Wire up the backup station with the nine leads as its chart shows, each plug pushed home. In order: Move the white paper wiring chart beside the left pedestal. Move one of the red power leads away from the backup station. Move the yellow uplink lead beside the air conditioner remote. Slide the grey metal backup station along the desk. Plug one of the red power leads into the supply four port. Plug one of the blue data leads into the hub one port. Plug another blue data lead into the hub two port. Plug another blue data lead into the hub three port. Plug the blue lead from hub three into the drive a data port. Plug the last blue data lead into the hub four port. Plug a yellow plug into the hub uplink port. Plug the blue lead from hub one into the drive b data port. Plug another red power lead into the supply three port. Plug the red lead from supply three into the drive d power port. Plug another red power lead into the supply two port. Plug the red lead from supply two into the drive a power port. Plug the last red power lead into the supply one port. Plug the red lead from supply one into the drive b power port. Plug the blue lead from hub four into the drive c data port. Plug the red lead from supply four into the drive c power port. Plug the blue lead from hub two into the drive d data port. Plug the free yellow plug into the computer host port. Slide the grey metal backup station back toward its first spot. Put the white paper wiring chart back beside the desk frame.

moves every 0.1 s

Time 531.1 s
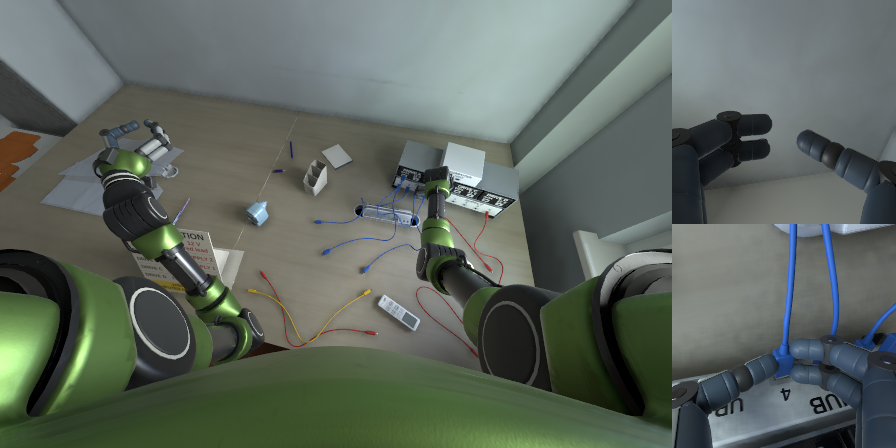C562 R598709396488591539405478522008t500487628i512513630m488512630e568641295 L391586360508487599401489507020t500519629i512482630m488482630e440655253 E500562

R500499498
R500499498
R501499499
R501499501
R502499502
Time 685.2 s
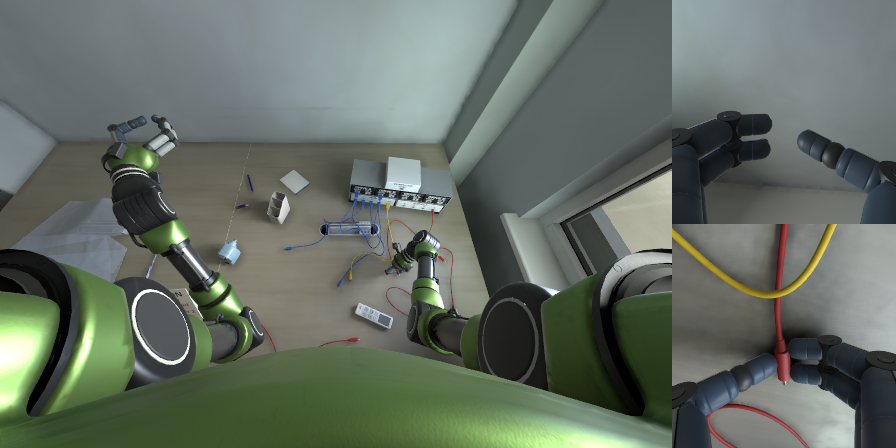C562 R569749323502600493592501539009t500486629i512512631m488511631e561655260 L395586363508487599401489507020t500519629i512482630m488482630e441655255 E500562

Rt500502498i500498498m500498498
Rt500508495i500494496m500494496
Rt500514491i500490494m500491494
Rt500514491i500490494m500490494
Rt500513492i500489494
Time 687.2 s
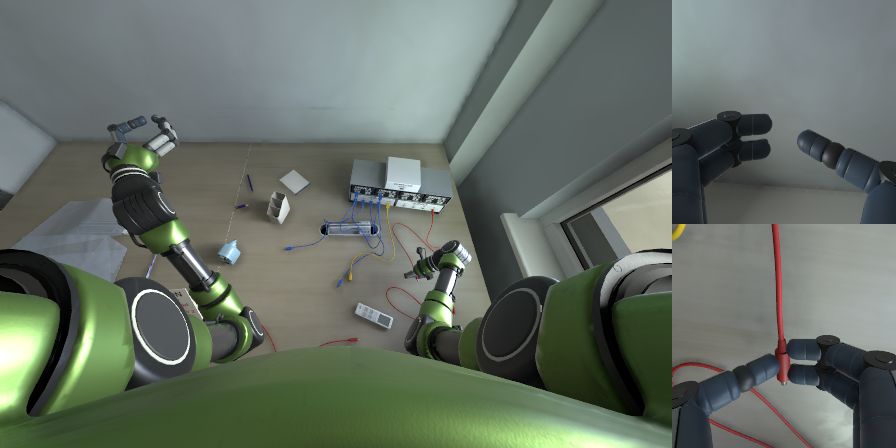C562 R588739315499600502597500523005t500488628i512510630m488509630e559655251 L394586363508487599401489507020t500519629i512482630m488482630e440655254 E500562

R535482481505509501500t500512492i500489493m500490494
R533479481505509500500
R531477481505509500500i500488493m500489494
R529477481505509500500t500512493
R526479483504508500500
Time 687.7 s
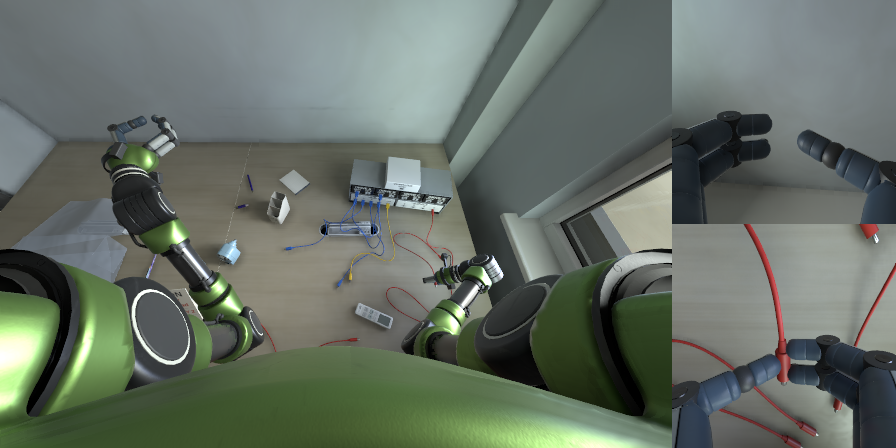C562 R603730307499599511600500509004t500489627i512510630m488509630e558656248 L394586363508487599401489507020t500519629i512482630m488482630e440655255 E500562

R522483486503507500500
R516488490502505499500t500510495i500489494m500490495
Rt500507497i500491495m500492496
hold
R501499499t500508496
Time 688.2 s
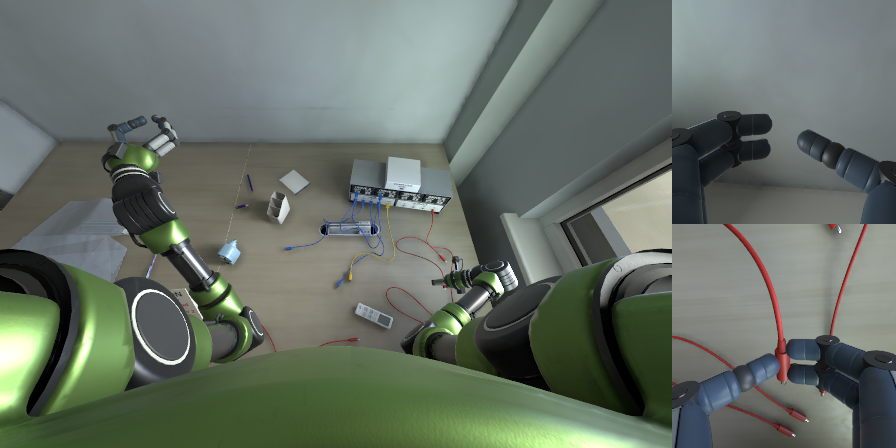C562 R608726304500599513600499503005t500488628i512510630m488509630e557656247 L394586363508487599401489507020t500519629i512482630m488482630e440655255 E500562

hold
hold
hold
R500494500502495495500
R500487501503489490500
R500480502505484485500
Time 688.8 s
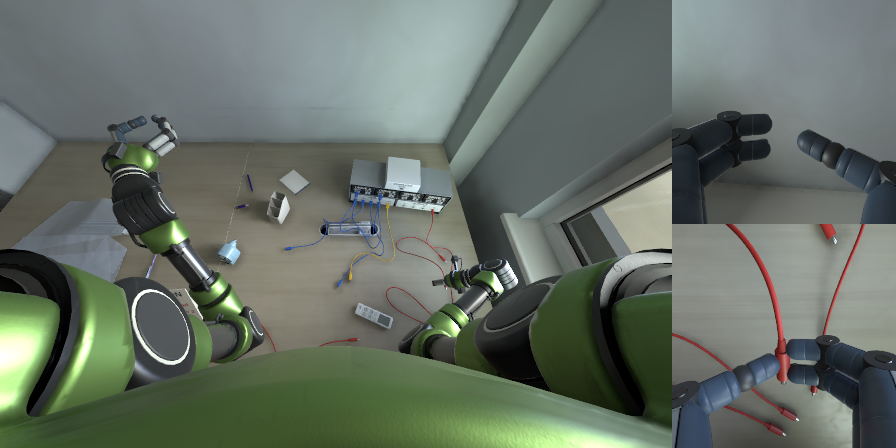C562 R608723305507599516599491512005t500488628i512510630m488509630e555656246 L394586363508487599401489507020t500519629i512482630m488482630e440655254 E500562

R500475503505480482500
R500471503505475479500
R501466504504472477500
R502463505503469475500
R502461506502468475500
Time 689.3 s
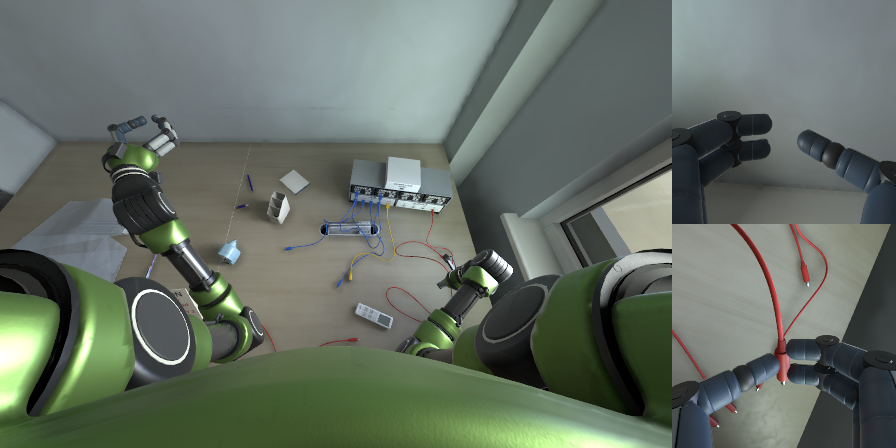C562 R610708307530590531577458548005t500488628i512510630m488509630e547655238 L394586363508487599401489507020t500519629i512482630m488482630e440655255 E500562

R502460506500467475500
R502459506498467476500
R503458506496467476500
R503457506494467476500
R504457507492467475500
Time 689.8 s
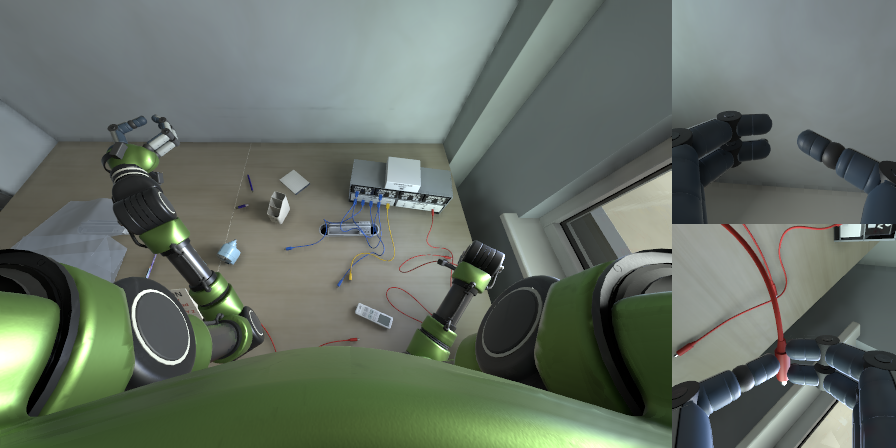C562 R611689311542578546523442578005t500488628i512510630m488509630e544653230 L394586363508487599401489507020t500519629i512482630m488482630e440655255 E500562

R504457508490468475500t500510494i500490494m500491494
R505456510488469475500t500511493i500489494m500490494
R505455512487470475500t500513492i500488493m500489493
R506454513485471475500
R506453514483473475500
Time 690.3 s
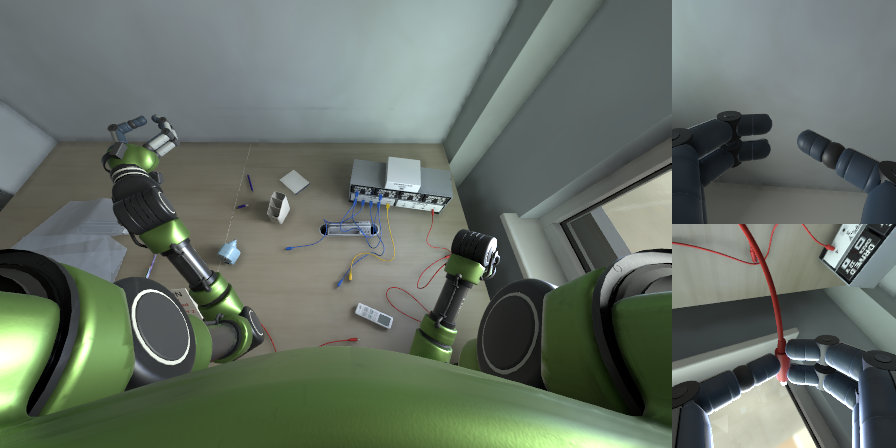C562 R614669316547571553462462584004t500489628i512510630m488509630e547653228 L394586363508487599401489507020t500519629i512482630m488482630e440655255 E500562

R507452515480475474500
R507452516478478473500
R507450517476481473500
R507449518474484473500
R507447518471489474500
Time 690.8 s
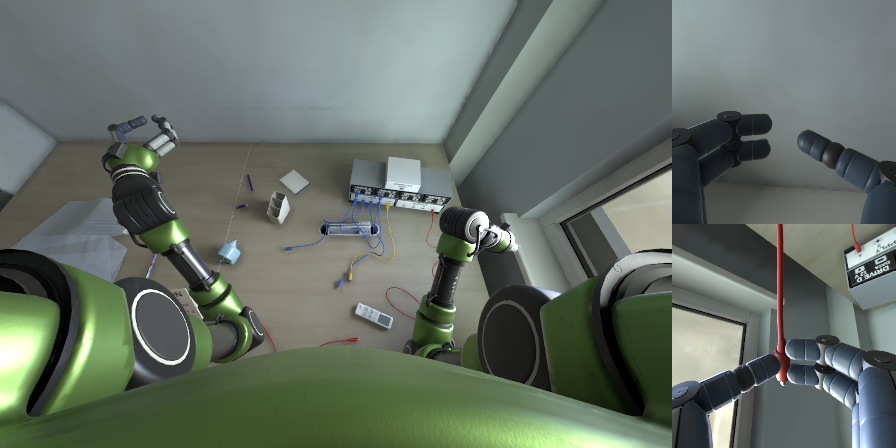C562 R617646324560567544431515571004t500489628i512510630m488509630e554655238 L394586363508487599401489507020t500519629i512482630m488482630e440655255 E500562

R506447518469493474500
R506447517467498476500
R505448515466503478500
R505449514465508481500
R504452514465512483500
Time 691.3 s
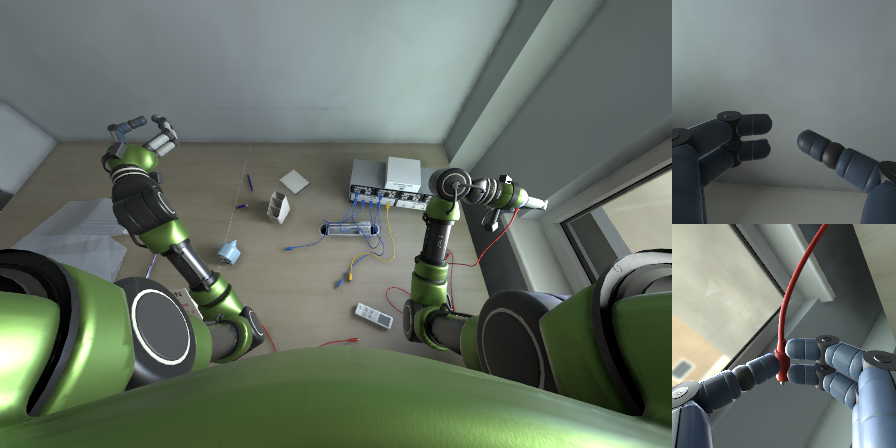C562 R620622331582557509447569548004t500489628i512510630m488509630e558654263 L394586363508487599401489507020t500519629i512482630m488482630e440655254 E500562

R505455513465516485500
R504458512465518487500
R504461511466520490500
R504463510468521492500
R503462507473521494500
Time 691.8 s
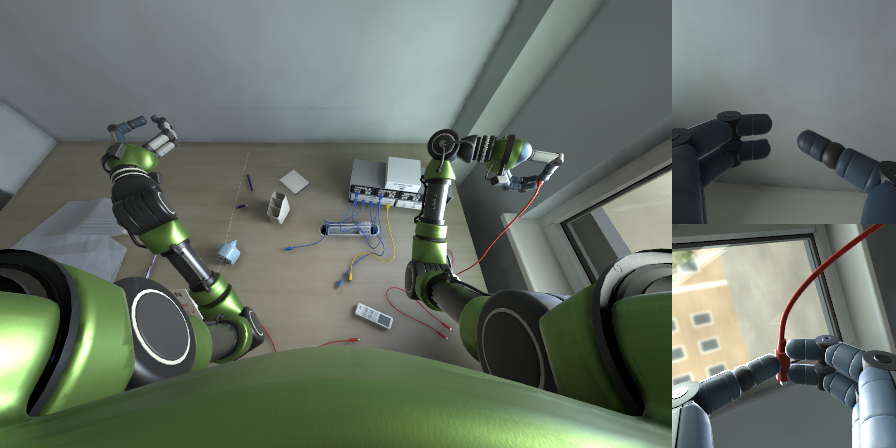C562 R621604335585533458471594516004t500489628i512510630m488509630e561647286 L394586363508487599401489507020t500519629i512482630m488482630e440655254 E500562

R500459504482520496500t500511494i500489493m500490494
R495452498498517497500t500508496i500491494m500492495
R490446492513514499500
R485440486525508500500i500491495
R482437482532503500500
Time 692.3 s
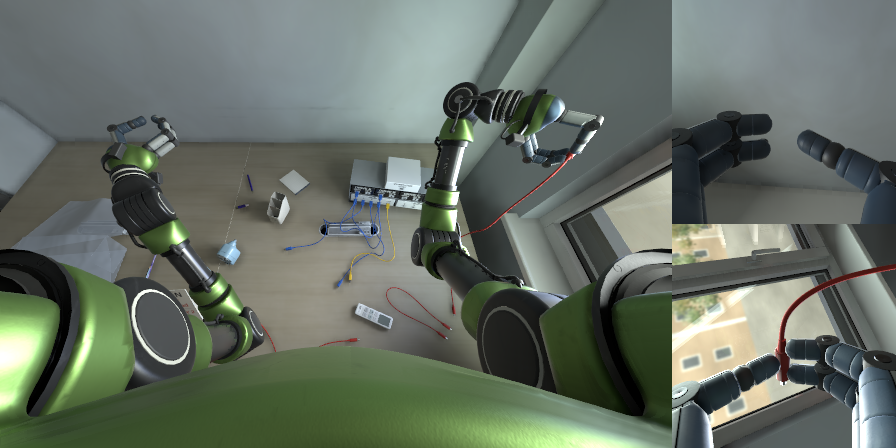C562 R617580333574537444477592530004t500488628i512510630m488509630e564635304 L394586363508487599401489507020t500519629i512482630m488482630e440655254 E500562

R480435480535498500500
R480436478535495499500
R481438477532492497500
R482441477529491496500t500509495i500490494
R485445479524491494500t500510494i500489493m500490494
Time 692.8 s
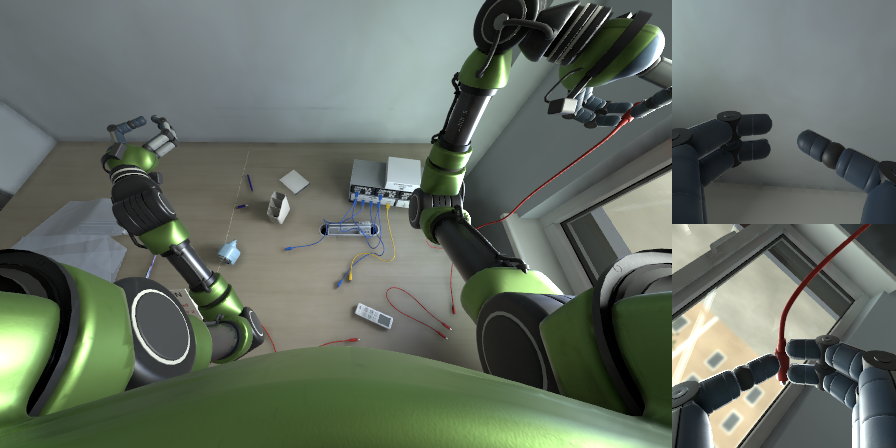C562 R609553325579557477473566570004t500488628i512510630m488509630e560617322 L394586363508487599401489507020t500519629i512482630m488482630e440655254 E500562

R487451481519492493500t500512493i500488492m500489493
R490459485513494492500
R492467489509496493500
R496479493505498495500t500509495i500490494m500491495
Rt500508496i500491495m500492495
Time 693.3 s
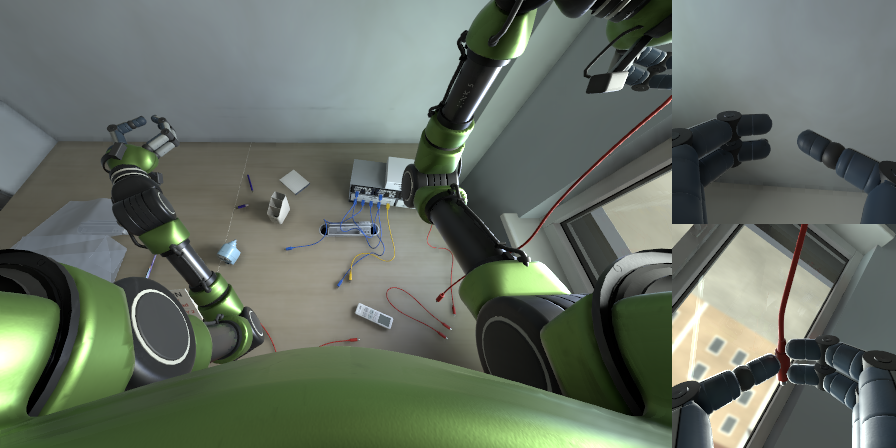C562 R605538320585552493473556578004t500488628i512510630m488509630e553604330 L395586363508487599401489507020t500519629i512482630m488482630e441655254 E500562

hold
hold
hold
hold
hold
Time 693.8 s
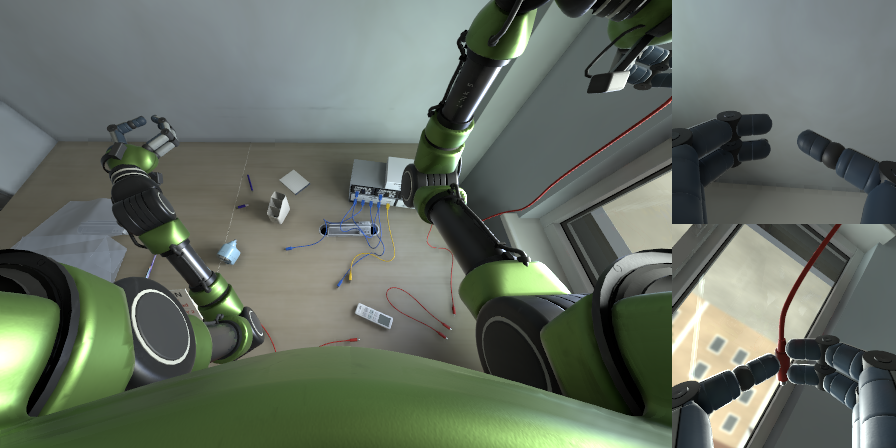C562 R605537320586551493473556578004t500488629i512510630m488509630e553604330 L394586363508487599401489507020t500519629i512482630m488482630e440655254 E500562

hold
hold
R501500498
hold
hold
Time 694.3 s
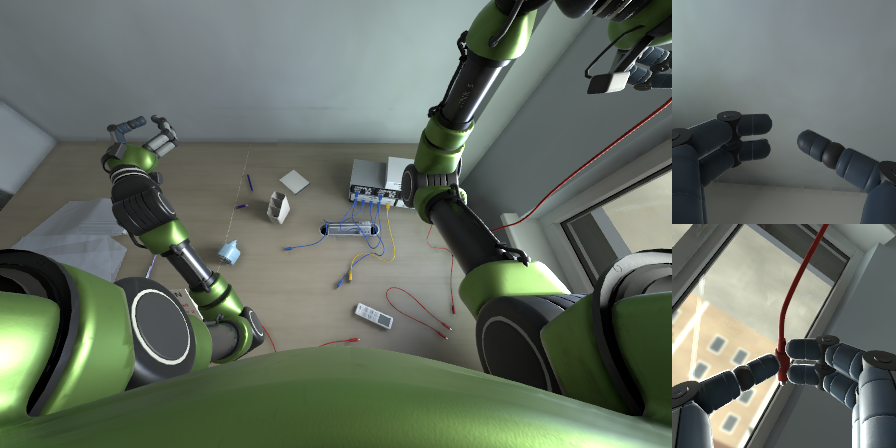C562 R605537320586551493473556578004t500488629i512510630m488509630e553604330 L394586363508487599401489507020t500519629i512482630m488482630e441655254 E500562

hold
hold
R500503498e500503500 L500502498e499503501
R500509498e500509500 L500508498e499509501
R500516498e500517500 L500516499e499517501
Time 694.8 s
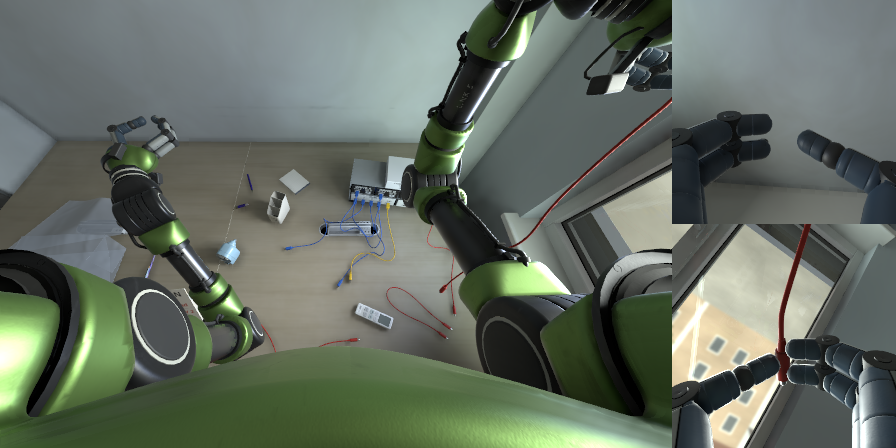C562 R605538320586551493473556578004t500488629i512510630m488509630e553604330 L394586363508487599401489507020t500519629i512482630m488482630e441655254 E500562

R500523499e500524499 L500523499e500522500
R500529499e500530497 L501529499e502525497
R501530499e500530497 L501530499e502525497
R501527498e501527499 L501527499e501525499
R501524498e501525500 L500524498e500525501
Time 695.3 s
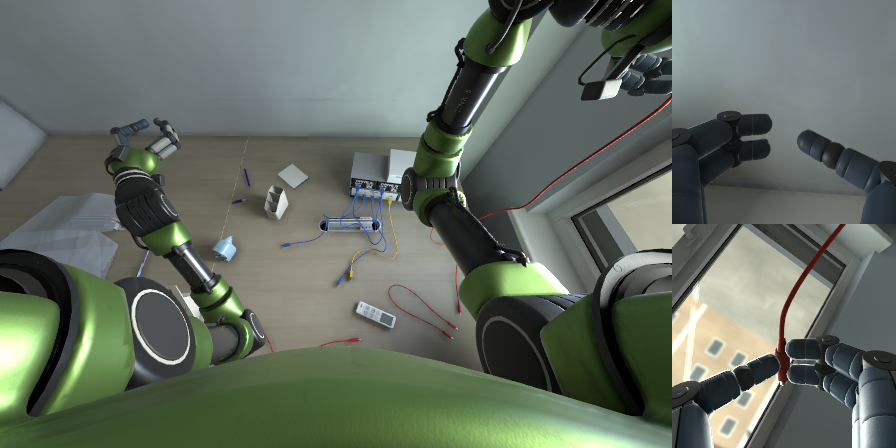C562 R605539320586551493473556578004t500488629i512510630m488509630e553605329 L395587363508487599401489507020t500519629i512482630m488482630e441654253 E500562

R500524498e500524500 L500523498e499525501
R500524498e500525500 L500523498e499525501
R500524499e500525500 L500523499e499525502
R500525499e500525500 L500524499e499525501
R500523499e500524500 L500523499e499525502
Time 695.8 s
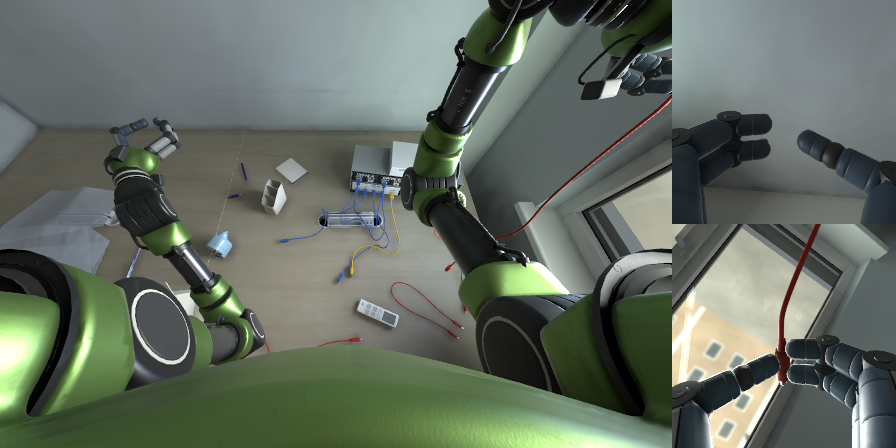C562 R605539320586551493473556578004t500488629i512510630m488509630e553606330 L394587363508487599401489507020t500519629i512482630m488482630e441655253 E500562

R501524498e500524500 L501524499e500525501
R501524498e501525500 L501524498e500525501
R501524498e501524501 L500523498e499525501
R500519499e500520503 L500519499e497524505
R500512499e500513503 L500512499e497519506
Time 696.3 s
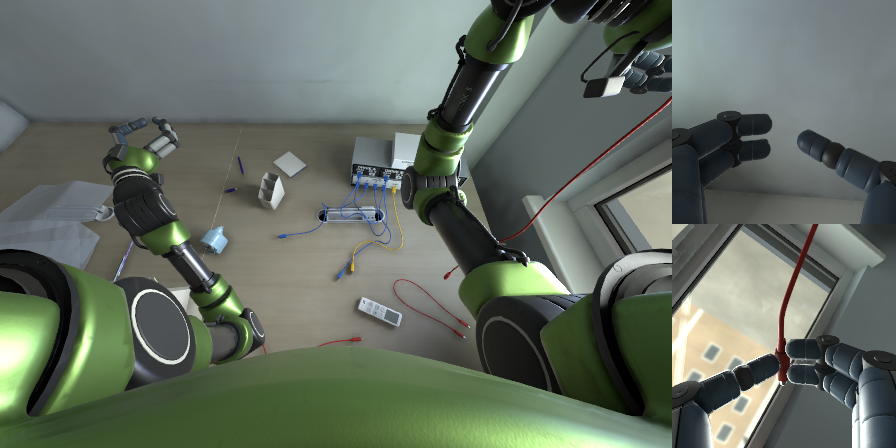C562 R605538320586551493473556578004t500488629i512510630m488509630e553604330 L394586363508487599401489507020t500519629i512482630m488482630e441654253 E500562

hold
hold
hold
hold
hold
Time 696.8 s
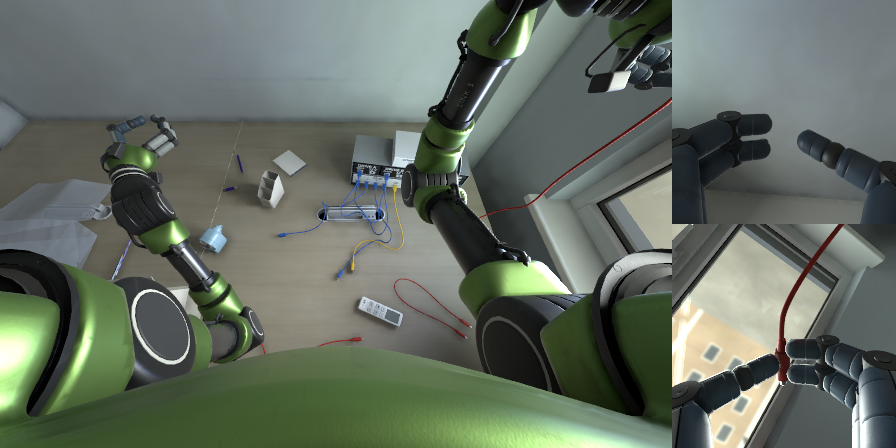C562 R605537320586551493473556578004t500488629i512510630m488509630e553604331 L394585363508487599401489507020t500519629i512482630m488482630e440655254 E500562

hold
hold
hold
hold
hold
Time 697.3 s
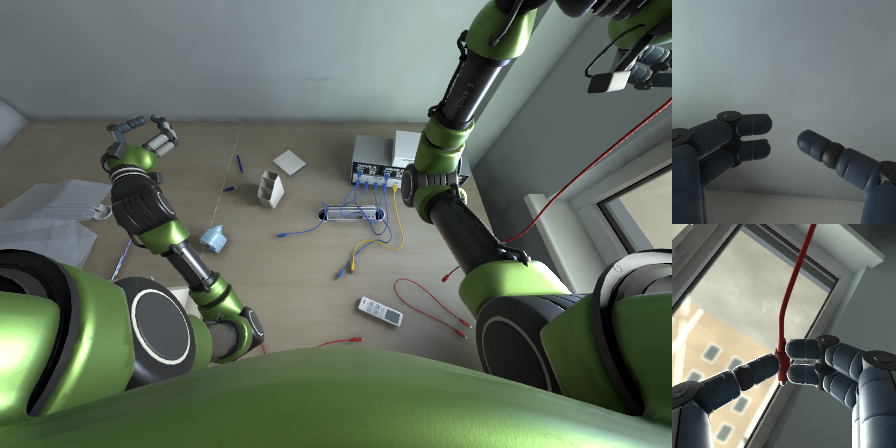C562 R605537320586551493473556578004t500488629i512510630m488509630e553604330 L394585363508487599401489507020t500519629i512482630m488482630e440655254 E500562

hold
hold
hold
hold
hold
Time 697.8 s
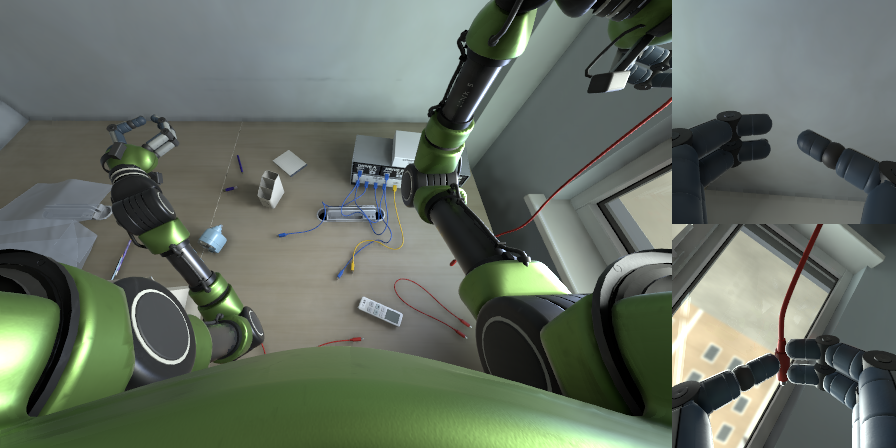C562 R605537320586551493473556578004t500488629i512510630m488509630e553604330 L394585363508487599401489507020t500519629i512482630m488482630e440655254 E500562

hold
hold
hold
hold
hold
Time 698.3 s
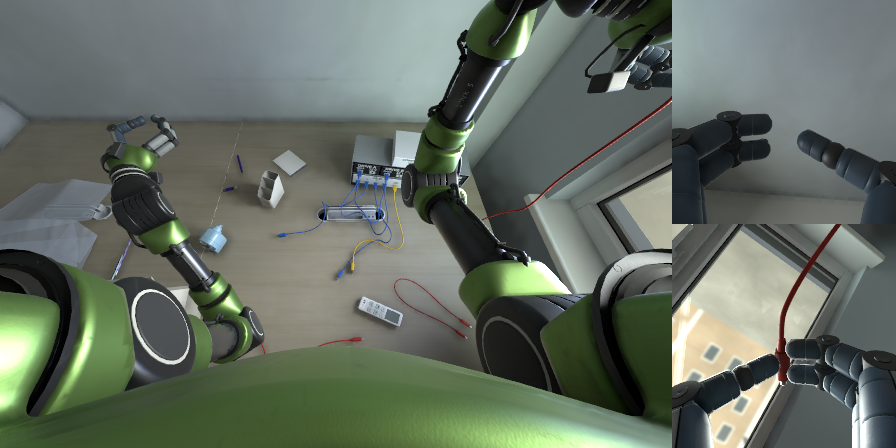C562 R605537320586551493473556578004t500488629i512510630m488509630e553604330 L394585363508487599401489507020t500519629i512482630m488482630e440655254 E500562

hold
hold
hold
hold
hold
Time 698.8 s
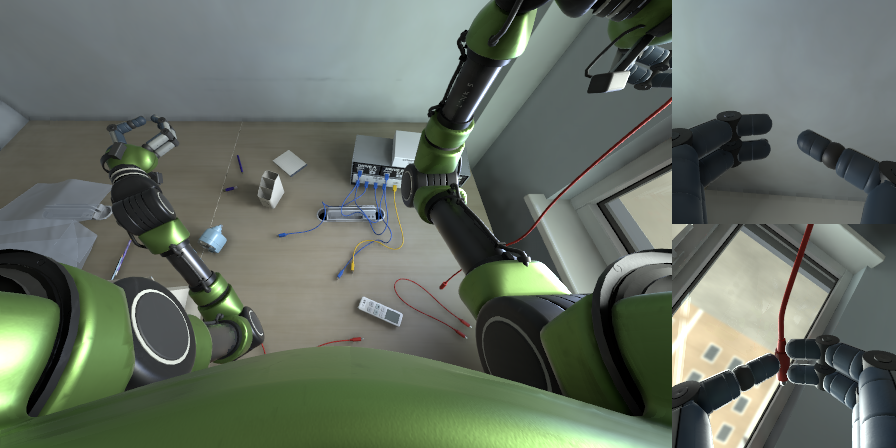C562 R605537320586551493473556578004t500488629i512510630m488509630e553604330 L394585363508487599401489507020t500519629i512482630m488482630e440655254 E500562

hold
hold
hold
hold
hold
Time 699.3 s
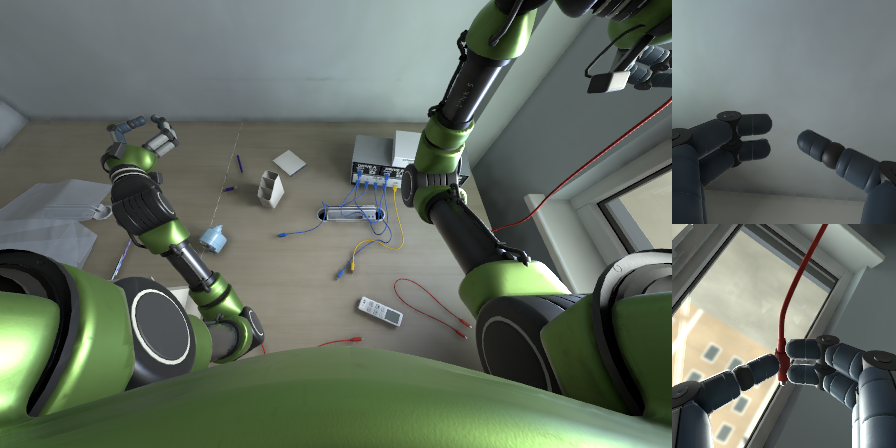C562 R605537320586551493473556578004t500488629i512510630m488509630e553604330 L394585363508487599401489507020t500519629i512482630m488482630e440655254 E500562

hold
hold
hold
hold
hold
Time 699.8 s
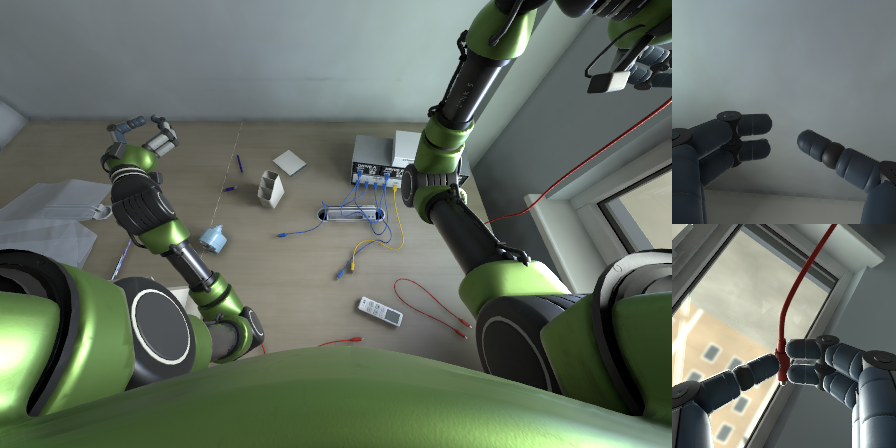C562 R605537320586551493473556578004t500488629i512510630m488509630e553604330 L394585363508487599401489507020t500519629i512482630m488482630e440655254 E500562

hold
hold
hold
hold
hold
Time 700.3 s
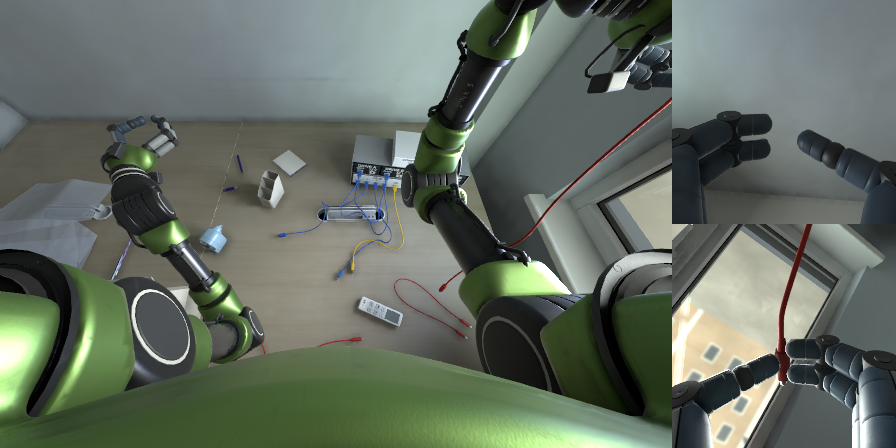C562 R605537320586551493473556578004t500488629i512510630m488509630e553604330 L394585363508487599401489507020t500519629i512482630m488482630e440655254 E500562

hold
hold
hold
hold
hold
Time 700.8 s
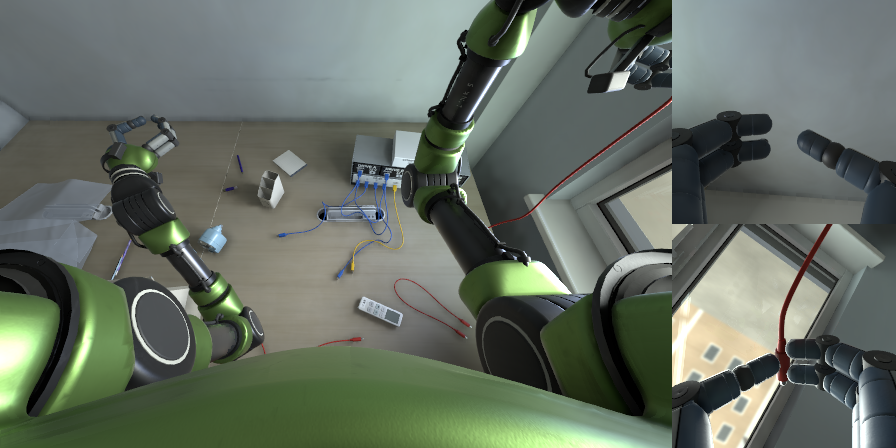C562 R605537320586551493473556578004t500488629i512510630m488509630e553604330 L394585363508487599401489507020t500519629i512482630m488482630e440655254 E500562

hold
hold
hold
hold
hold
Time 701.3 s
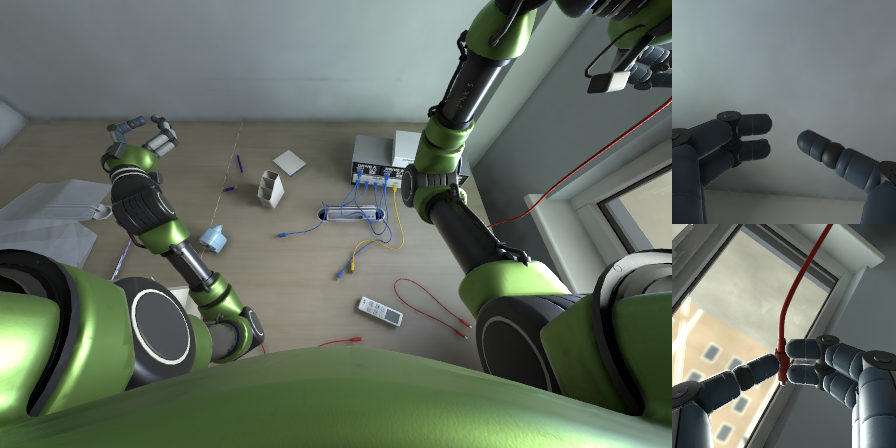C562 R605537320586551493473556578004t500488629i512510630m488509630e553604330 L394585363508487599401489507020t500519629i512482630m488482630e440655254 E500562

hold
hold
hold
hold
hold
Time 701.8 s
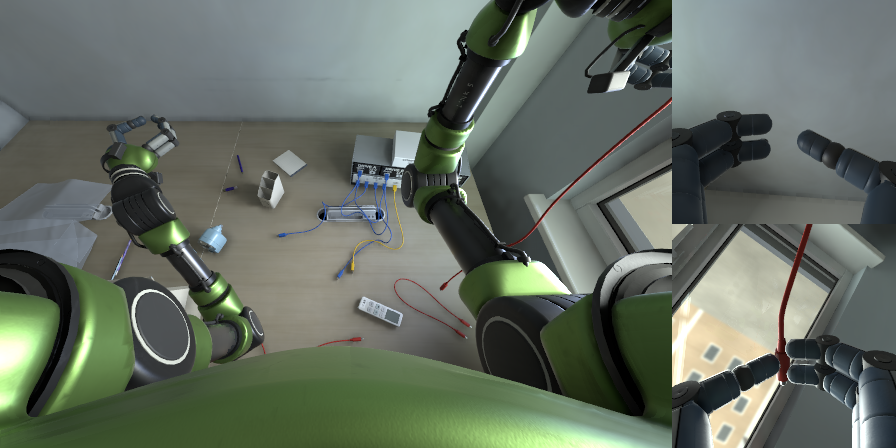C562 R605537320586551493473556578004t500488629i512510630m488509630e553604330 L394585363508487599401489507020t500519629i512482630m488482630e440655254 E500562

hold
hold
hold
hold
hold
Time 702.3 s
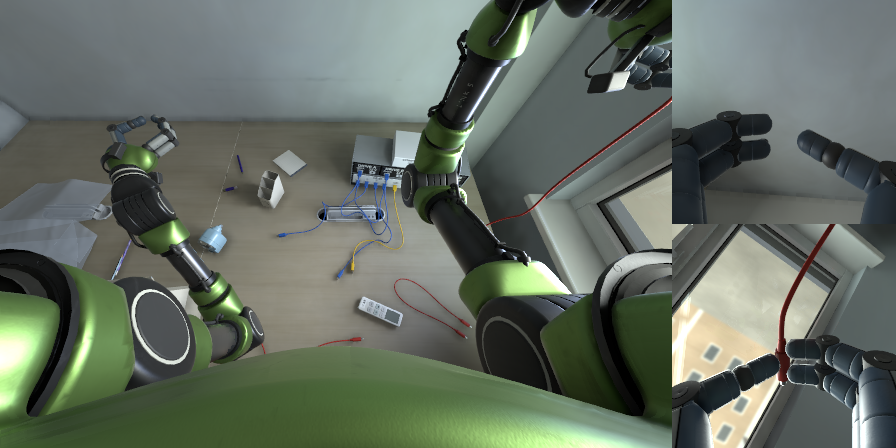C562 R605537320586551493473556578004t500488629i512510630m488509630e553604330 L394585363508487599401489507020t500519629i512482630m488482630e440655254 E500562

hold
R500513499501500500500
R499527499
R498542500501500500500
R498550501
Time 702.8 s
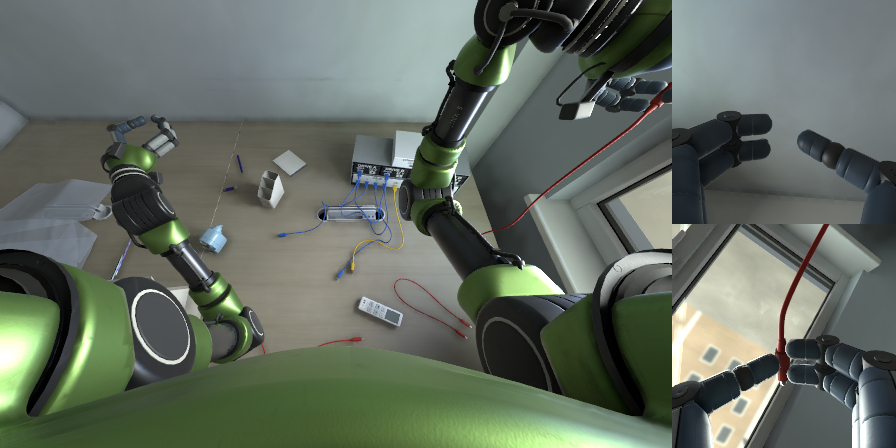C562 R605548320586551494473555579004t500488629i512510630m488509630e553612326 L394585363508487599401489507020t500519629i512482630m488482630e440655254 E500562

R498556502499500500500
R498559503496500500500t500510494i500489493m500491495
R499561507489500500500t500511493m500490494
R499563512482501500500t500513492i500487492m500489494
R500564520474501500500
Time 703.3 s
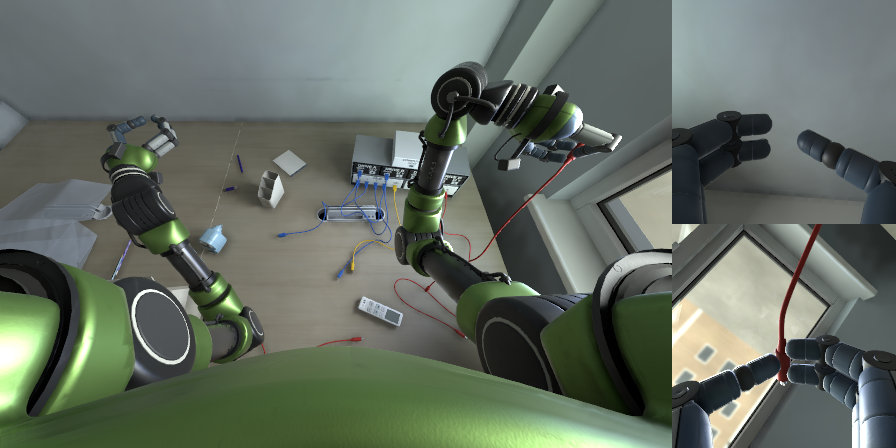C562 R604575324586548485474567569004t500489628i512510630m488509631e553634306 L394585363508487599401489507020t500519629i512482630m488482630e440655254 E500562

R501565527469500500500
R503565533470495502500m500489493
R503566535474490505500
R503565536484484510500
R503563536493479516500
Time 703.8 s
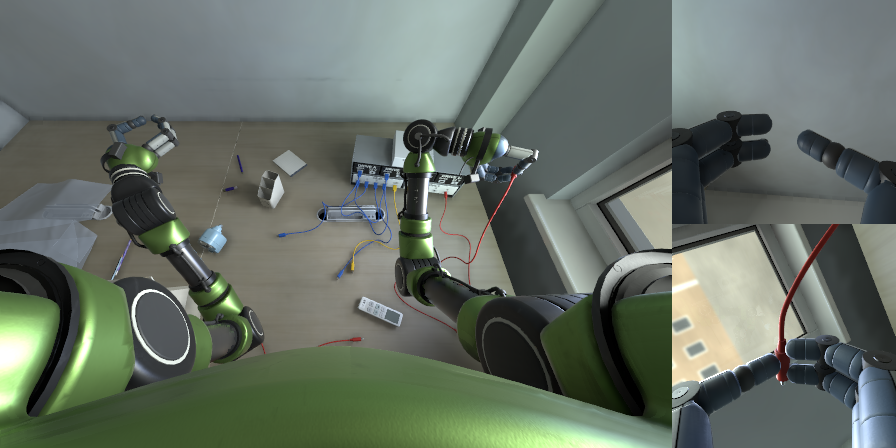C562 R605605340587545479463586534004t500489628i512510630m488509631e554645289 L394585363508487599401489507020t500519629i512482630m488482630e440655254 E500562

R503561538500477521500
R503560539503477524500
R503560540505479526500
R503560541505482528500
R503560542505485529500
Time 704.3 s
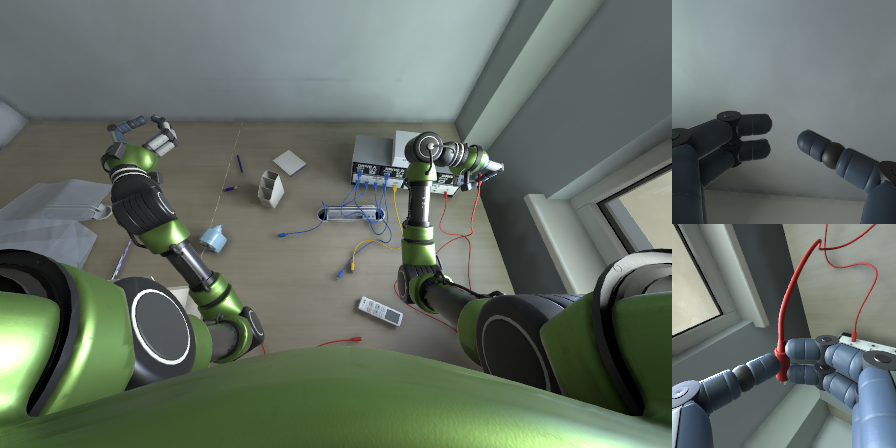C562 R606634359566575505426564519004t500489628i512510630m488509631e556648285 L394585363508487599401489507020t500519629i512482630m488482630e440655254 E500562

R504559543504488530500
R504559544503491531500
R504558545502494532500
R504556543501497532500
R505554540500499531500
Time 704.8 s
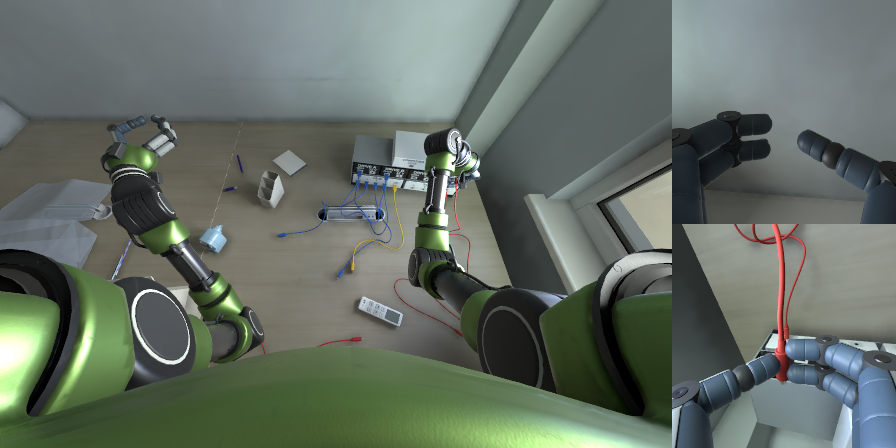C562 R606660377528595511404527511004t500489628i512510630m488509631e563643293 L394585363508487599401489507020t500519629i512482630m488482630e440655254 E500562

R504552532499500525500
R503551523499501519500
R502550513500501511500
R501550506
R500549502501500502500
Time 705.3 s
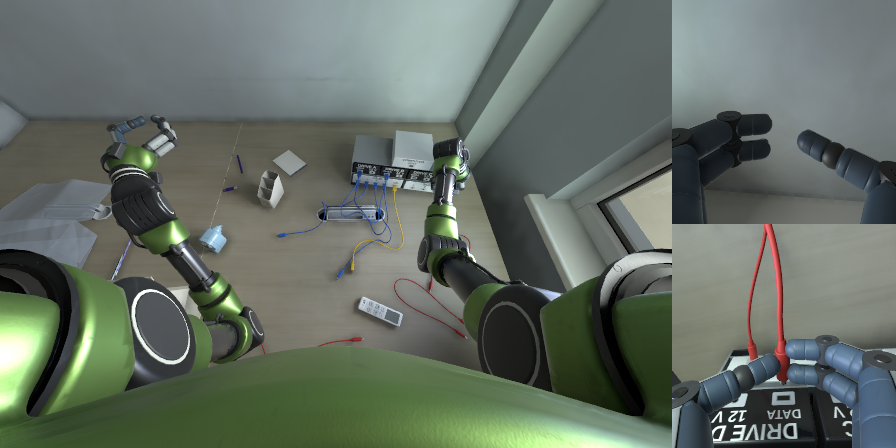C562 R606687386502600508401501512004t500489628i512510630m488509631e569638300 L394585363508487599401489507020t500519629i512482630m488482630e440655254 E500562

R500548500
R500542500
R500534499
R500520499
hold
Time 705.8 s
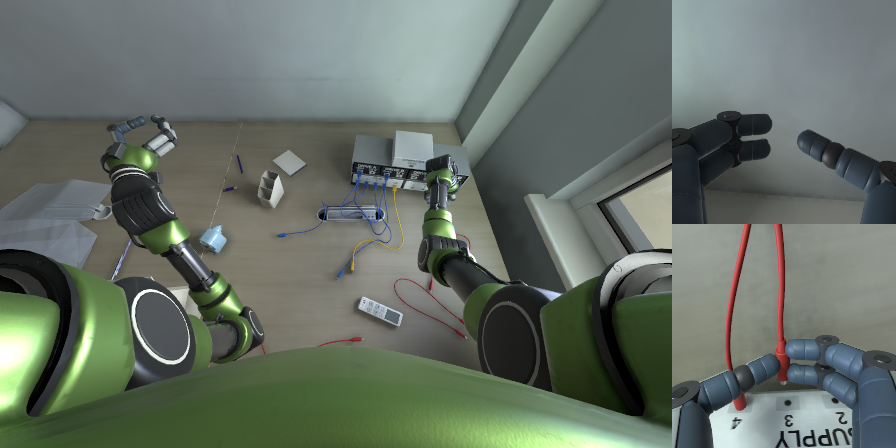C562 R606703386501600508401500512004t500489628i512510630m488509631e569638300 L394585363508487599401489507020t500519629i512482630m488482630e440655254 E500562

Rt500508496i500490493m500491494
Ri500490494m500492495
Rt500508497
Rt500508496
hold
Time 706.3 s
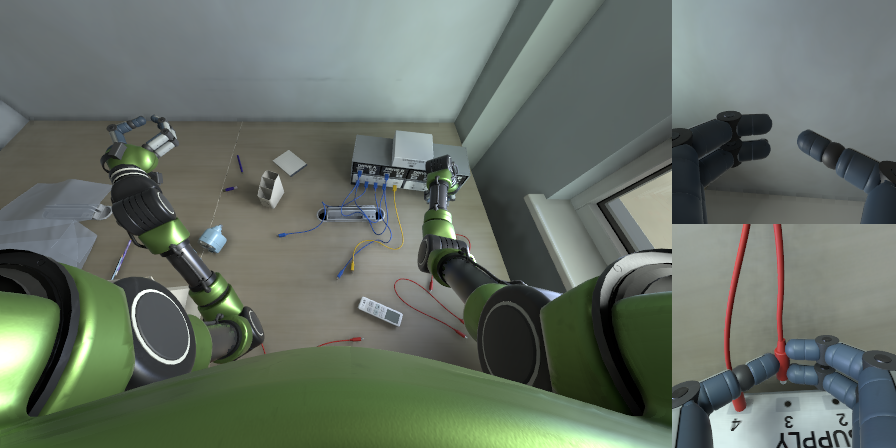C562 R606703386501600508401500512004t500488629i512510630m488509631e569638300 L394585363508487599401489507020t500519629i512482630m488482630e440655254 E500562

R500499500
hold
hold
hold
R500500505502498499500
R500500511503497499500
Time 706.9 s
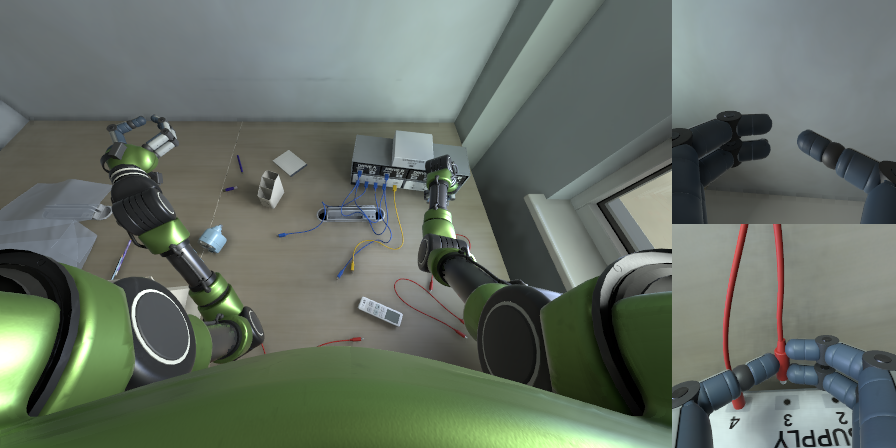C562 R606703387501600509401500511004t500488629i512510630m488509631e569638300 L394585363508487599401489507020t500519629i512482630m488482630e440655254 E500562

R500500513
R501499512
R502499510
R502499509
R501499506
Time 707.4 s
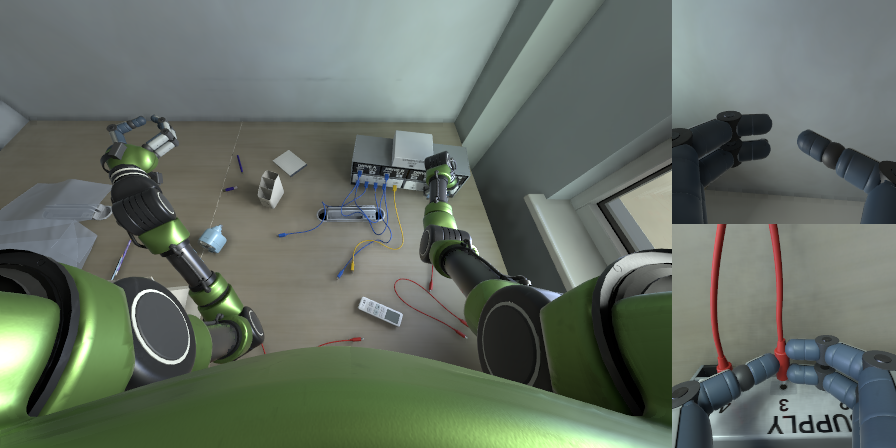C562 R607704393501599511400500509004t500488629i512510630m488509631e570634305 L394585363508487599401489507020t500519629i512482630m488482630e440655254 E500562

R501499505
R501499504
R501498505
R501498506t500510495m500491495
R501498506t500511493i500489493m500490493
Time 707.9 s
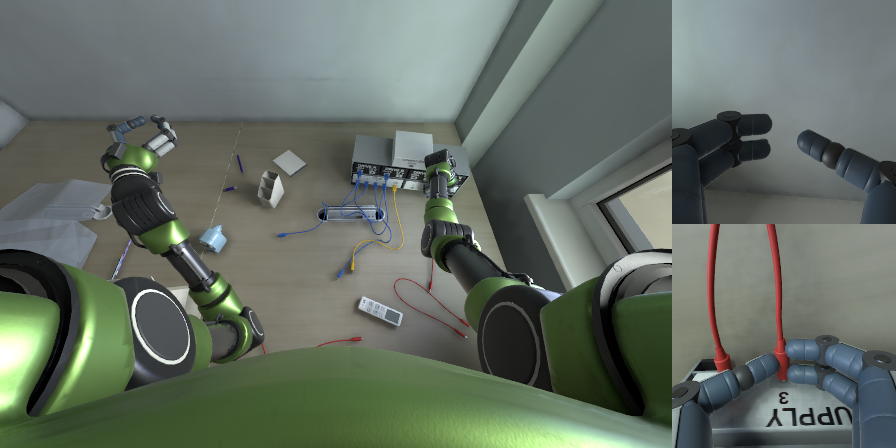C562 R607703395501599511400500509004t500488629i512510630m488509631e570632308 L394585363508487599401489507020t500519629i512482630m488482630e440655254 E500562

R501498507t500512492i500488493m500489493
R501498508t500513492i500488492
R501498509502499499500
R502498510503499499500m500488493
R502499509
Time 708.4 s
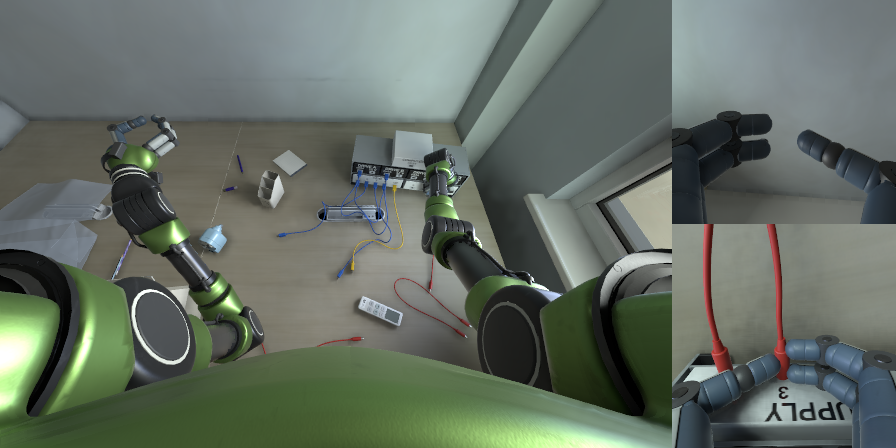C562 R607704397502599512400501509004t500489628i512510630m488509631e571630310 L394585363508487599401489507020t500519629i512482630m488482630e440655255 E500562

R501498509t500513491i500489494m500489493
hold
R501498509
hold
hold
R501497505
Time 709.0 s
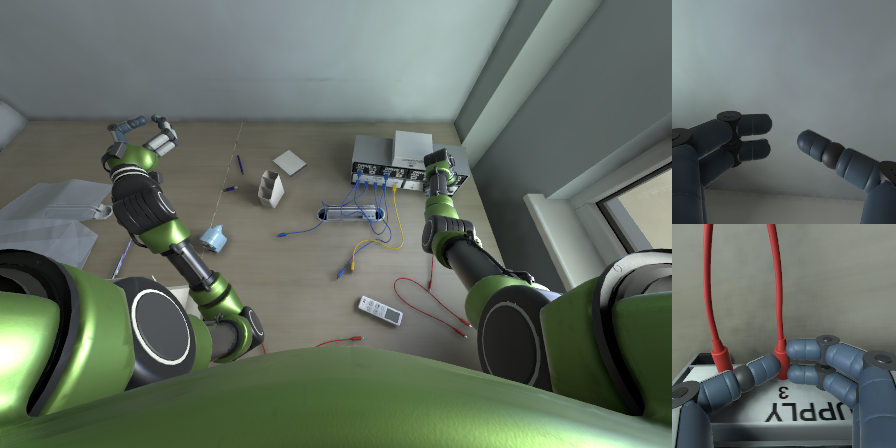C561 R608704398502599512400501509004t500489628i512510630m488509630e571630311 L394585364508487599401489507020t500519629i512482630m488482630e440655256 E500562

R500497502
R499498498
R498498495
hold
hold
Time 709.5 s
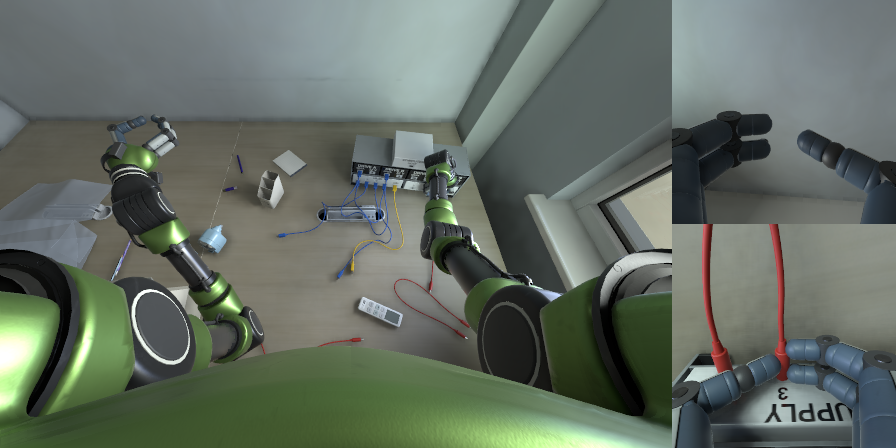C562 R607704396502599513400501509004t500489628i512510630m488509631e570632307 L394585363508487599401489507020t500519629i512482630m488482630e440655254 E500562

hold
R499498497
R500498498
hold
hold
hold
